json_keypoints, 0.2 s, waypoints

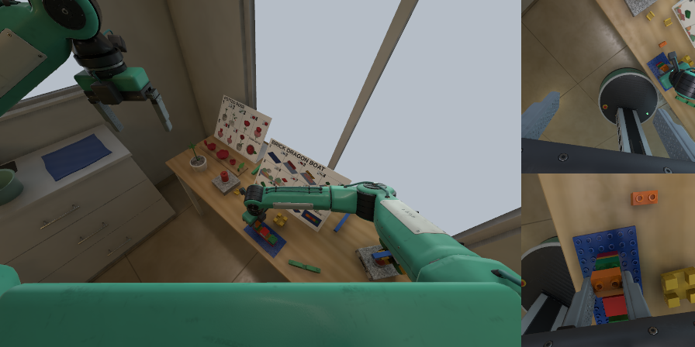R 464 20 85, 0 -1 -100, 74 -68 0, 31. L 491 287 577, 0 0 -100, 0 -100 0, 110. Base. Camera 133 2 827, 64 0 -77, 0 -100 0
{"right": {"points": [464.6, 20.3, 205.2, 445.6, 36.7, 85.1, 483.0, 2.4, 85.2]}, "left": {"points": [490.8, 286.8, 697.5, 490.6, 221.7, 577.6, 490.6, 351.7, 577.4]}, "base": [0.0, 0.0, 0.000]}

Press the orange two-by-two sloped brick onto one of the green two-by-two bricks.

{"right": {"points": [464.6, 18.7, 205.3, 456.9, 24.7, 85.3, 471.7, 11.1, 85.3]}, "left": {"points": [490.7, 286.5, 697.6, 490.5, 221.4, 577.6, 490.5, 351.4, 577.6]}, "base": [0.1, 0.1, 0.000]}
